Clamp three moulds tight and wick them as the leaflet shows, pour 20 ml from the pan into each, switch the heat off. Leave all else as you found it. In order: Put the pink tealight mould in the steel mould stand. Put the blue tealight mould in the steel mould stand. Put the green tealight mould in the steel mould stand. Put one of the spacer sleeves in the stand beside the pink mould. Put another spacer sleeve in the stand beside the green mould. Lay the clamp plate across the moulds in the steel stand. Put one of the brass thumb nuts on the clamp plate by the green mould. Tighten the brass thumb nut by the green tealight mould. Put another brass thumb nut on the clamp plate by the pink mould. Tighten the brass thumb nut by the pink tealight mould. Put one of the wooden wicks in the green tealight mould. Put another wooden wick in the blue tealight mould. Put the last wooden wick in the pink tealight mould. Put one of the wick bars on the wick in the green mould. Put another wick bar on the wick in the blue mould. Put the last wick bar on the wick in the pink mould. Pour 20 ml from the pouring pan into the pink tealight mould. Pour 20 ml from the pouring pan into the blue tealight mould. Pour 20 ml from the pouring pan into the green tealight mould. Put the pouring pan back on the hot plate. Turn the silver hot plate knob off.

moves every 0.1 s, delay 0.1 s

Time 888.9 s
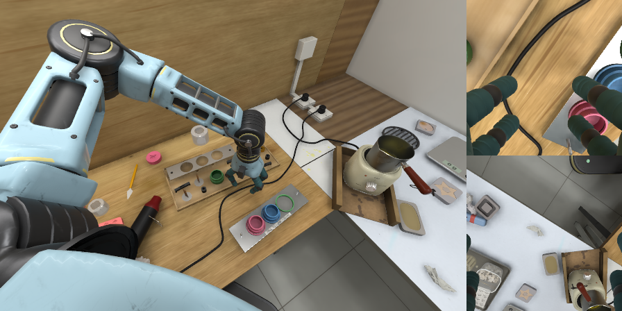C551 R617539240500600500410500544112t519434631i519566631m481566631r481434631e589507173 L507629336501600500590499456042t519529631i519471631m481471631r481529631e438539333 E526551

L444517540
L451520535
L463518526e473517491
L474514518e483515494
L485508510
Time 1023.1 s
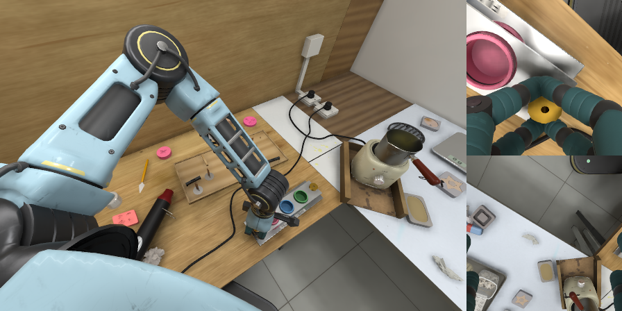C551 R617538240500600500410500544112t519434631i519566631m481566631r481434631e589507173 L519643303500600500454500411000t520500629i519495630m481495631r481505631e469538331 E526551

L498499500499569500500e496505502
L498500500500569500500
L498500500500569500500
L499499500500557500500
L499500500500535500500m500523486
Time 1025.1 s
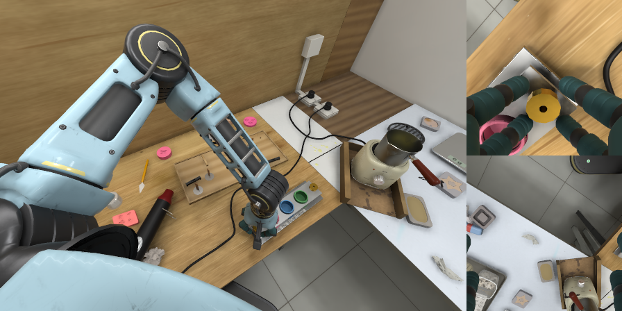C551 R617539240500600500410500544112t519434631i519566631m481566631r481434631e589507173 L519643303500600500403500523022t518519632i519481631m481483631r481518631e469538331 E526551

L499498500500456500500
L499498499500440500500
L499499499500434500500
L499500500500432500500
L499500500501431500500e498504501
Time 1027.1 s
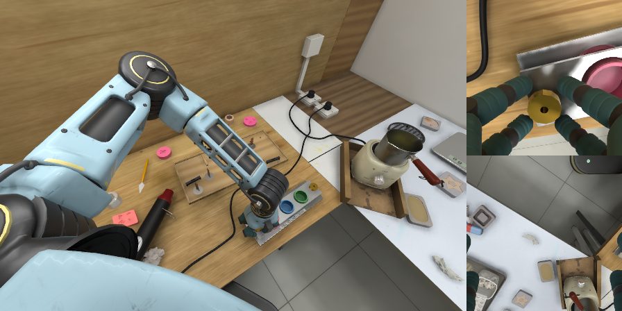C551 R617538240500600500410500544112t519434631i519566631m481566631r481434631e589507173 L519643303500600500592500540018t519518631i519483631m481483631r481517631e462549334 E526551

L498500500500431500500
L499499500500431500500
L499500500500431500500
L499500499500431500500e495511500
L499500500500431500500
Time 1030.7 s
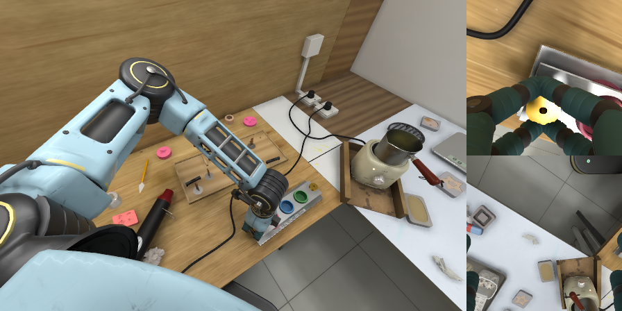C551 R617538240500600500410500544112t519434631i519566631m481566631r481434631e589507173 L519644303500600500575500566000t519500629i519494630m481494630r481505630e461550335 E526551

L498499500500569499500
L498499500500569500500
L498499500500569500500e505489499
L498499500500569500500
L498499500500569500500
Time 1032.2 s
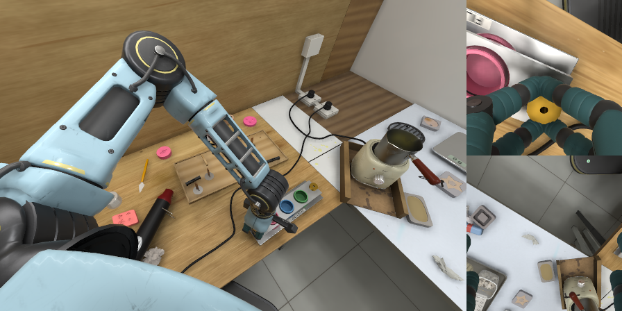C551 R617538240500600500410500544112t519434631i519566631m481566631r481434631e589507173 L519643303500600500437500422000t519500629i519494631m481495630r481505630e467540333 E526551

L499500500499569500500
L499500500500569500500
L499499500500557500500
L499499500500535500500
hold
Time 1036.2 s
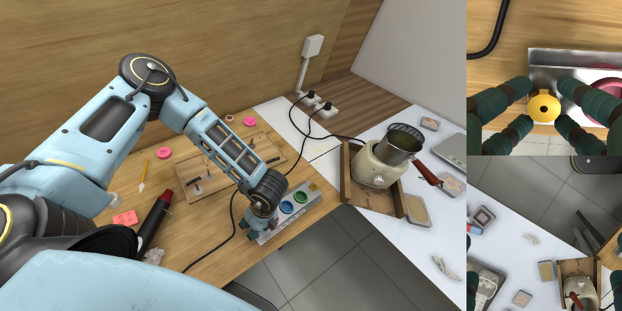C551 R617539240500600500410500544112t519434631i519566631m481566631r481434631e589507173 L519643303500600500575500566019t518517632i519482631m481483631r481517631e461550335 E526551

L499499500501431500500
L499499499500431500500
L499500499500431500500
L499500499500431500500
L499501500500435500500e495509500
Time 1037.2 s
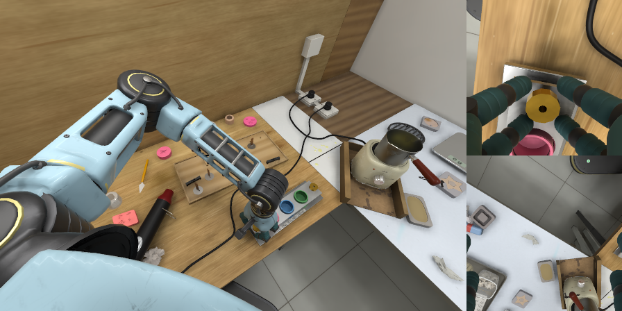C551 R617538240500600500410500544112t519434631i519566631m481566631r481434631e589507173 L519643303500600500429500571019t518517632i519482631m481483631r481517631e457557335 E526551

hold
Lt500494500i500506500m500505500r500494500
hold
Lt500494500i500506500m500506500r500494500
Lt500494500i500506500m500506500r500494500
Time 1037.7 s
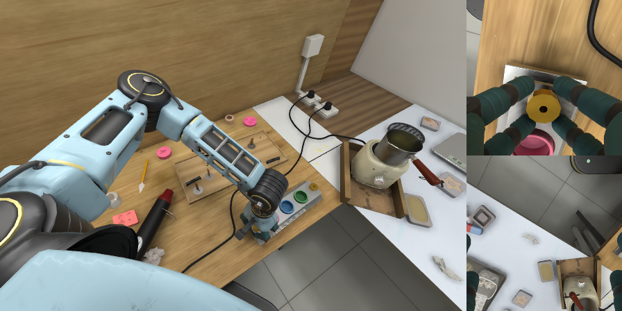C551 R617538240500600500410500544112t519434631i519566631m481566631r481434631e589507173 L519643303500600500429500570011t518513632i519486631m481486631r481513631e457557335 E526551

Lt500494500i500506500m500506500r500494500
Lt500494500i500506500m500506500r500494500
L499500500500512500500t500496498i500505498m500505498r500495498
L499500500500534500500t500491495i500513493m500513493r500487493
L499500500500554500500t500483491i500523487m500524487r500477487
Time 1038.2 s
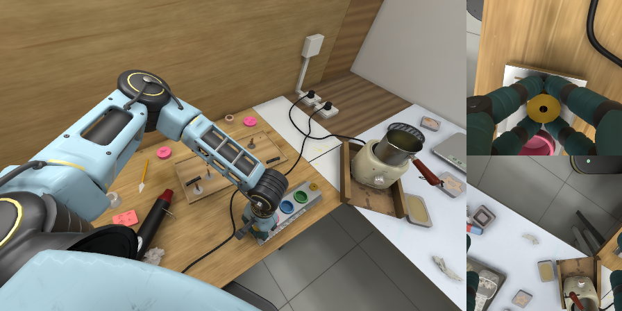C551 R617538240500600500410500544112t519434631i519566631m481566631r481434631e589507173 L519643303500600500431500573000t519507632i519492632m481491632r481508632e457557335 E526551

L499499500500564499500t500483491i500525485m500525485r500475485e506488500
L499499500500568499500i500524486m500524487r500476486
L498499500500569500500
L498499500500569500500
L498499500500569500500e507489499
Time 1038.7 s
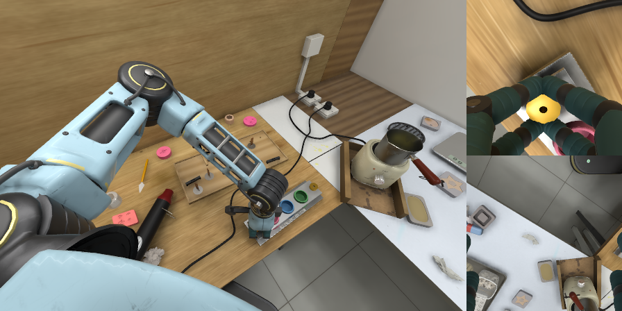C551 R617538240500600500410500544112t519434631i519566631m481566631r481434631e589507173 L519643303500600500514500599000t519504630i519493631m481494631r481505630e459553335 E526551

L498499500500569500500
L498499500500569500500
L498499500500569500500
L498499500500569500500e505490499
L498499501500569499500
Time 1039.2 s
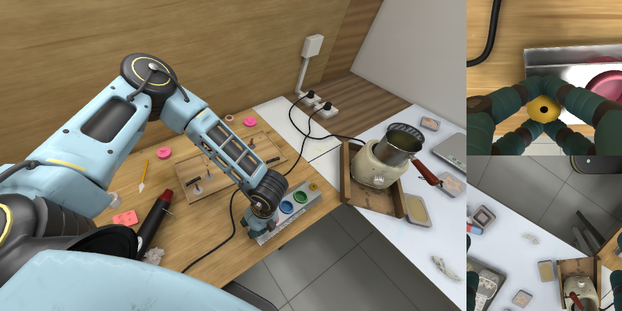C551 R617539240500600500410500544112t519434631i519566631m481566631r481434631e589507173 L519644303499600500592501540000t519504630i519494631m481495631r481505631e462549334 E526551

L498499501500569499500e506488498
L499499501500569500500
L499499501500569500500
L499499500500569500500
L499499500500569500500t499488494
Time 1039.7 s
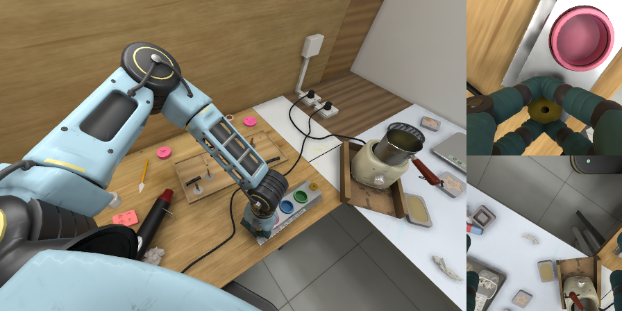C551 R617538240500600500410500544112t519434631i519566631m481566631r481434631e589507173 L519644303500600500582500442000t520501629i519495630m481495631r481505631e465545334 E526551

L499499500500569500500e506490498
L499499500499569500500
L499499500499569500500
L499500500500569500500
L499500500500569499500i500524486
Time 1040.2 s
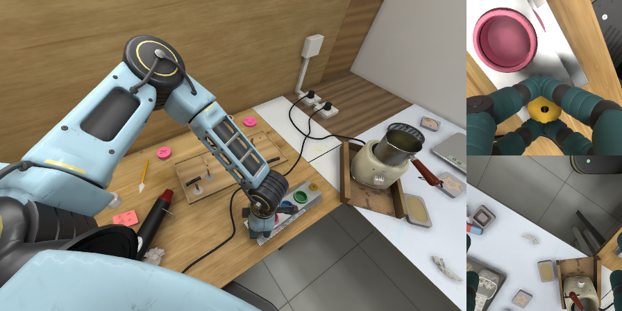C551 R617539240500600500410500544112t519434631i519566631m481566631r481434631e589507173 L519644303499600500493500400000t520501629i519494631m481495631r481505631e467542333 E526551

L498499500500569500500e505492497
L498499500499569500500
L499500500499569500500
L499500500499569500500
L498500500500569500500e505494498
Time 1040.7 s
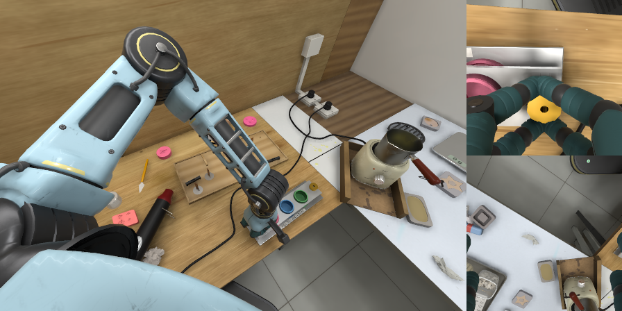C551 R617538240500600500410500544112t519434631i519566631m481566631r481434631e589507173 L519643303500600500411500454000t520500629i519493632m481495631r481505631e468539332 E526551

L498500500500557500500
L499500500500535500500
hold
hold
hold
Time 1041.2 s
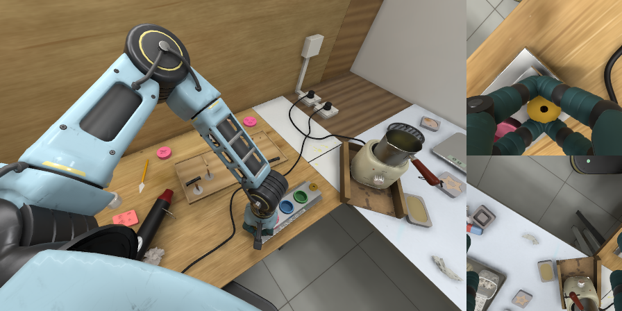C551 R617539240500600500410500544112t519434631i519566631m481566631r481434631e589507173 L519644303500600500403500523000t520499628i519493632m481495631r481505631e470538331 E526551

hold
Lm500522487r500477486
Lt499497497i500517490m500515491r500484491
Lt499508501i500502496m500500497r500500497
Lt499516503i500491499m500490500r500510500
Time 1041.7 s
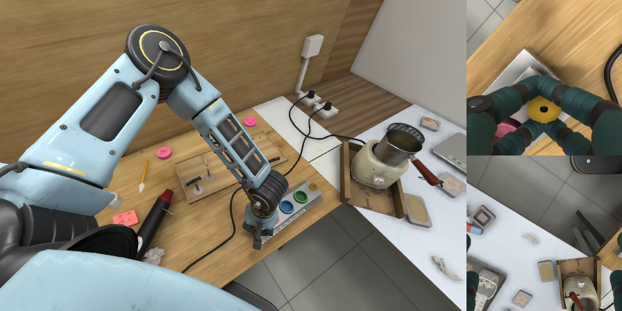C551 R617539240500600500410500544112t519434631i519566631m481566631r481434631e589507173 L519644303500600500403500524000t520501628i519494631m481494631r481505631e470538331 E526551

Lt499517503i500488501m500489501r500511501
Lt499515502i500487501m500489501r500512501
Lt499507501i500490501m500494501r500507501
Lt500501500i500497500m500498500r500502500
L499499499500497500500t500498500i500501500
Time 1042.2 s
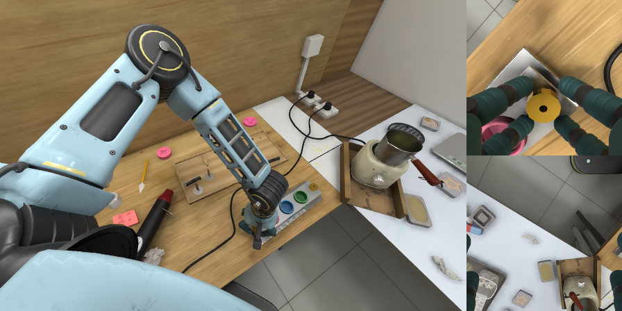C551 R617539240500600500410500544112t519434631i519566631m481566631r481434631e589507173 L519644303500600500403500524021t519519631i519482631m481483631r481517631e470538331 E526551

L499499499500478500500
L498498500500456500500
L499498500501440500500
L499499500501433500500e498503501
L499499499501431500500
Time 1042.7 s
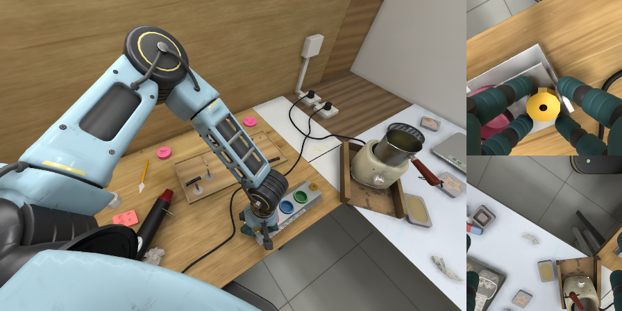C551 R617539240500600500410500544112t519434631i519566631m481566631r481434631e589507173 L519644303499600500401499483018t519517631i519483631m481483631r481517631e469539332 E526551

L499500499500431500500
L499500499500431499500
L499500500501431499500
L499499500501431500500e496504502
L499499500500431500500
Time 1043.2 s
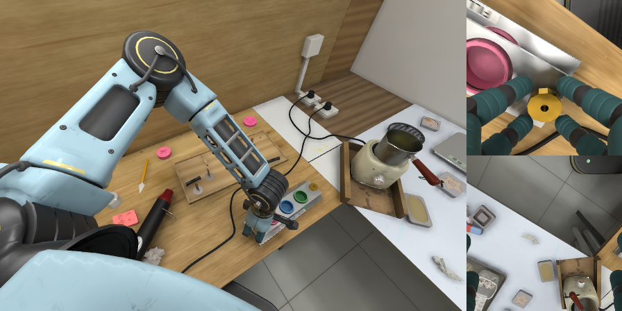C551 R617538240500600500410500544112t519434631i519566631m481566631r481434631e589507173 L519643303500600500463500407018t519517631i519483631m481483631r481517631e467541333 E526551

L499500500500431500500
L499500499500431500500
L499500500501431500500e495506502
L499500499501432500500
L498500499501432500500
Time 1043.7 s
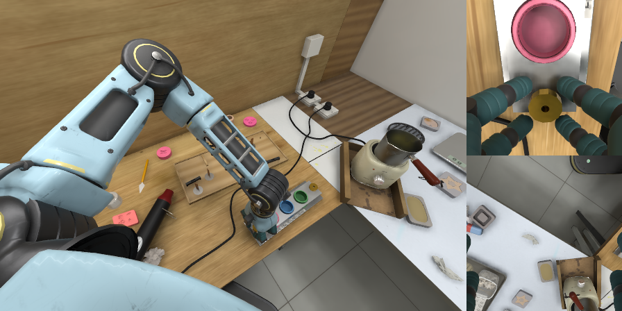C551 R617538240500600500410500544112t519434631i519566631m481566631r481434631e589507173 L519643303500600500561500421018t519517631i519483631m481483631r481517631e465544333 E526551

L499499499500431500500e496508501
L499499500500431500500
L499500500500431500500
L499500500501431500500
L499500500501431500500e496509501
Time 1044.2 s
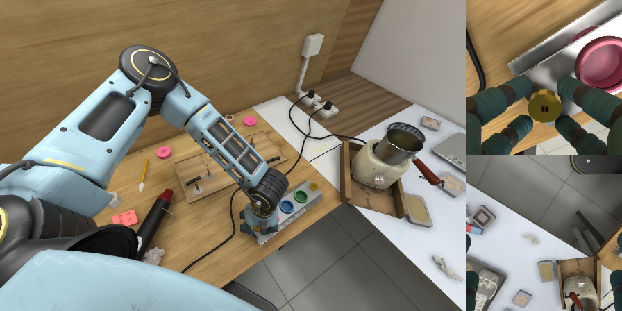C551 R617538240500600500410500544112t519434631i519566631m481566631r481434631e589507173 L519643303500600500599500510018t519517631i519483631m481483631r481517631e463547334 E526551

L498500499500431500500
L499500499500431500500
L499500499500431500500e495508501
L499500500500431500500
L499499500500431500500
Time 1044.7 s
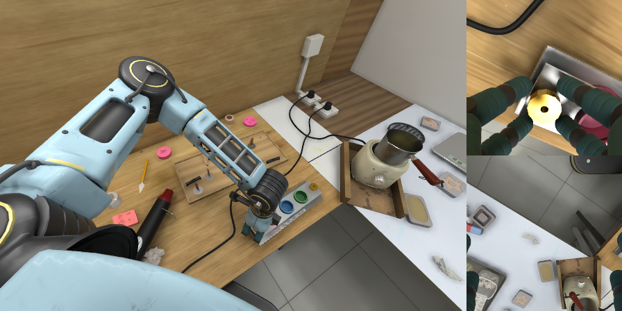C551 R617538240500600500410500544112t519434631i519566631m481566631r481434631e589507173 L519643303500600500543500590018t519517631i519483631m481483631r481517631e460551335 E526551

L499500500500431500500
L499500500500431500500e494511500
L498501500500435500500
L499501500500454500500
L499501499500476500500
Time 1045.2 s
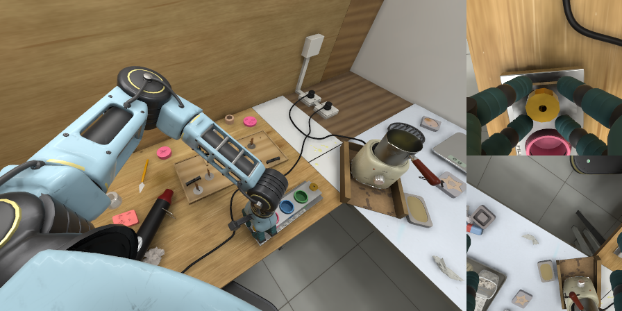C551 R617538240500600500410500544112t519434631i519566631m481566631r481434631e589507173 L519643303500600500439500579018t519517631i519483631m481483631r481517631e457557335 E526551

hold
hold
hold
hold
Lt500495500i500504500m500504500r500495500
hold
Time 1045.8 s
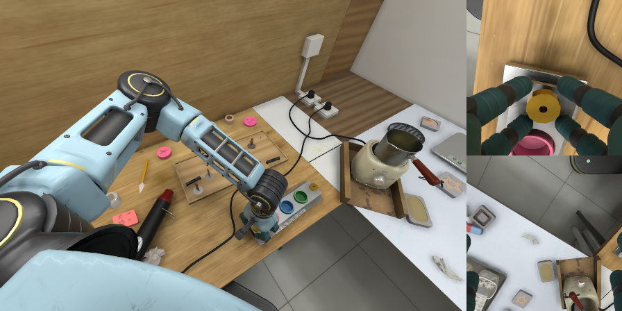C551 R617538240500600500410500544112t519434631i519566631m481566631r481434631e589507173 L519644303500600500429500571018t519517631i519483631m481483631r481517631e457557335 E526551

Lt500495500i500504500m500504500r500495500
Lt500495500i500505500m500504500r500495500
Lt500495500m500504500r500495500
Lt500495500i500505500m500504500r500495500
Lt500495500i500505500m500504500r500495500
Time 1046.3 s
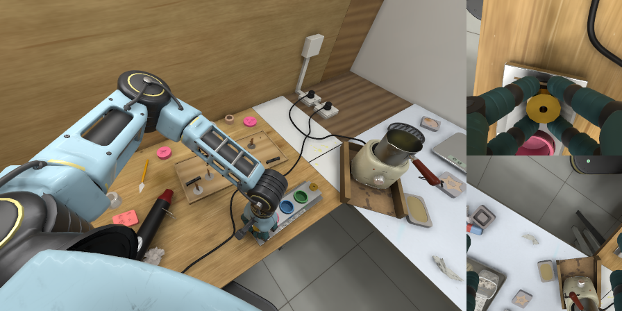C551 R617538240500600500410500544112t519434631i519566631m481566631r481434631e589507173 L519644303500600500429500571004t519509631i519489631m481489631r481510631e457557335 E526551

Lt500500499i500505500m500505500r500495500
Li500506500m500499500
Lt500493497i500508496m500508496r500492496
Lt500487495i500515492m500515492r500485492
Lt500487495i500516491m500517492r500484491
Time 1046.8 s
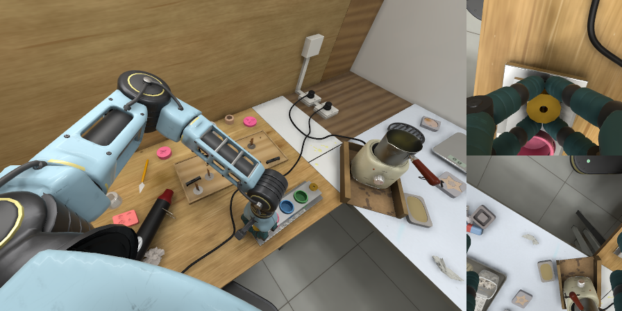C551 R617538240500600500410500544112t519434631i519566631m481566631r481434631e589507173 L519644303500600500429500571000t519507631i519493631m481491631r481506631e457557335 E526551

L499499500500512500500
L499499500500534500500r500485492e505492500
L499499500500553500500
L499499500500564500500t499490495i500517491m500515492r500484491
L499499500500568500500t499488494i500519489m500518490r500482489e507487500
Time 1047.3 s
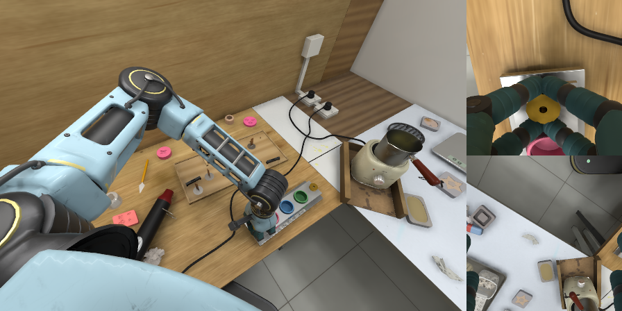C551 R617539240500600500410500544112t519434631i519566631m481566631r481434631e589507173 L519644303500600500464500593000t519504630i519493631m481493630r481505630e458555335 E526551

L498499500500569499500t499487493i500521487m500520489r500480488
L498499499500569499500t500486493i500522487m500521488r500479487
L498499500500569500500
L498499500500569500500e506489499
L498499500500569500500t499489494
